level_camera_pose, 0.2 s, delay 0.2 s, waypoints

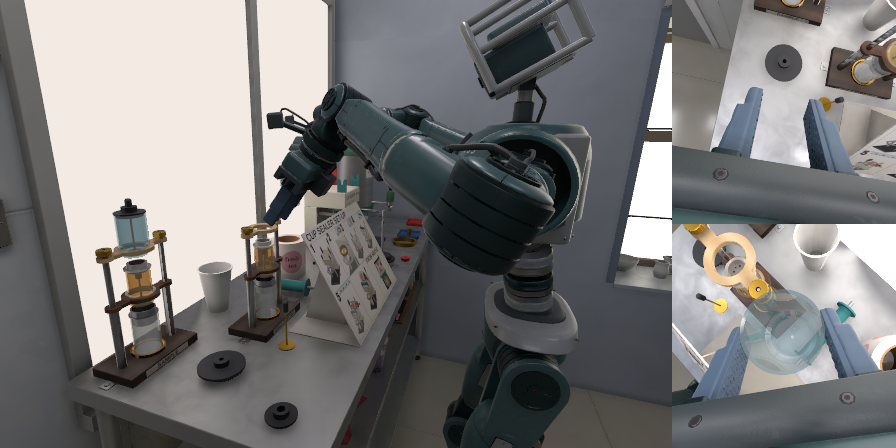R -123 138 1030, -45 82 -34, -60 0 80, 59. L -98 145 614, -55 81 20, 34 0 94, 36. Base. Camera 508, 0 26 97, 100 0 0
R469535508455582466440500580059 L475536403445581520534500594036 B500500500

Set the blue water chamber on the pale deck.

R459527488450582472451500587054 L475536403446582520534500594036
